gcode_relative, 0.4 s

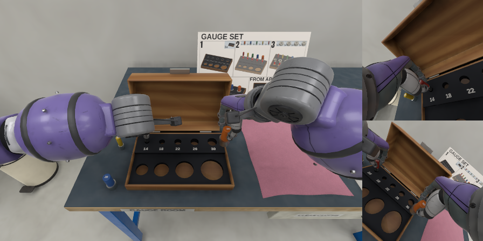R 458 -120 964, 0 0 -100, 98 18 0, 15, tips 14 27 125, 22 58 125, 3 56 126, -12 52 122. L 506 111 899, 7 7 -99, -96 -25 -9, 5, tips 16 -35 124, 21 -56 126, 4 -54 126, -12 -50 122. Base. Head 0 46. Camera 174 0 1292, 70 0 -72, 0 -100 0

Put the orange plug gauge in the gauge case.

T1 G91 G1 X0.0 Y0.0 Z0.0 A0.0 B0.0 C0.0 S0.7
T2 G91 G1 X-0.3 Y0.0 Z-3.9 A0.1 B-0.3 C0.0 S0.0
